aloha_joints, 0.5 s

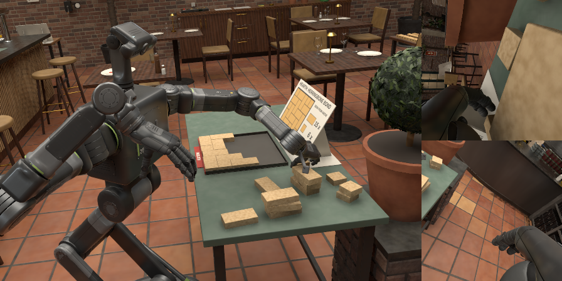R joints 108 81 -59 128 -78 91 -149, 332 -290 349, 0 0 -100, 94 35 0, 96, tips 15 -12 123, 21 106 124, 4 106 125, -13 107 122, -28 104 102. L joints 80 43 -93 84 38 -105 68, 512 406 52, -41 48 -78, -76 -65 0, 73, tips 15 -3 124, 24 -91 125, 6 -91 125, -10 -40 66, -21 -39 60. Torso joints 268. Base. Camera 784 -969 783, -40 82 -41, 91 41 -7
[1.394, 0.758, -1.622, 1.460, 0.658, -1.840, 1.186, 0.76, 0.015, -0.003, 0.124, 0.024, -0.091, 0.125, 0.006, -0.091, 0.125, -0.010, -0.040, 0.066, -0.021, -0.039, 0.060, 1.885, 1.412, -1.028, 2.238, -1.357, 1.591, -2.596, 1.00, 0.015, -0.012, 0.123, 0.021, 0.106, 0.124, 0.004, 0.106, 0.125, -0.013, 0.107, 0.122, -0.028, 0.104, 0.102, 0.268, 0.000, 0.000, 0.000]

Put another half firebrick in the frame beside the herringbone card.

[1.391, 0.758, -1.622, 1.460, 0.657, -1.838, 1.189, 0.49, 0.015, -0.017, 0.124, 0.024, -0.078, 0.125, 0.006, -0.078, 0.125, -0.010, -0.040, 0.066, -0.021, -0.039, 0.060, 1.885, 1.412, -1.028, 2.238, -1.357, 1.591, -2.596, 1.00, 0.015, -0.012, 0.123, 0.021, 0.106, 0.124, 0.004, 0.106, 0.125, -0.013, 0.107, 0.122, -0.028, 0.104, 0.102, 0.268, 0.000, 0.000, 0.000]
